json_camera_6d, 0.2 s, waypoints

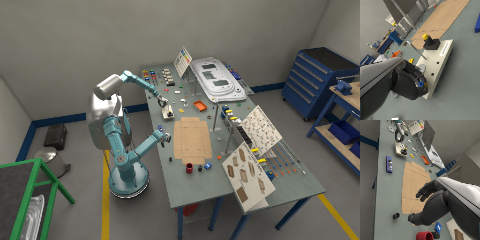R -112 186 1573, -1 73 68, 50 -59 64, 45, tips 15 17 125, 24 76 125, 6 77 125. L -195 -152 2201, 1 74 68, -96 -17 20, 9, tips 16 -35 124, 24 -60 125, 6 -58 125. Base. Camera 1466, 0 -73 -69
{"right": {"position": [-0.112, 0.186, 1.573], "rotation": [-0.868, -0.345, 0.358, 0.497, -0.591, 0.636], "gripper": 0.045, "thumb": [0.015, 0.017, 0.125], "index": [0.024, 0.076, 0.125], "middle": [0.006, 0.077, 0.125]}, "left": {"position": [-0.195, -0.152, 2.201], "rotation": [-0.265, 0.654, -0.709, -0.964, -0.173, 0.201], "gripper": 0.009, "thumb": [0.016, -0.035, 0.124], "index": [0.024, -0.060, 0.125], "middle": [0.006, -0.058, 0.125]}, "base": [0.000, 0.000, 0.000]}

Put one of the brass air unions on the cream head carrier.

{"right": {"position": [-0.112, 0.186, 1.573], "rotation": [-0.868, -0.345, 0.358, 0.497, -0.591, 0.636], "gripper": 0.045, "thumb": [0.016, 0.017, 0.125], "index": [0.024, 0.076, 0.125], "middle": [0.006, 0.077, 0.125]}, "left": {"position": [-0.195, -0.148, 2.205], "rotation": [-0.265, 0.654, -0.708, -0.964, -0.172, 0.201], "gripper": 0.000, "thumb": [0.016, -0.041, 0.122], "index": [0.023, -0.057, 0.124], "middle": [0.006, -0.055, 0.123]}, "base": [0.000, 0.000, 0.000]}
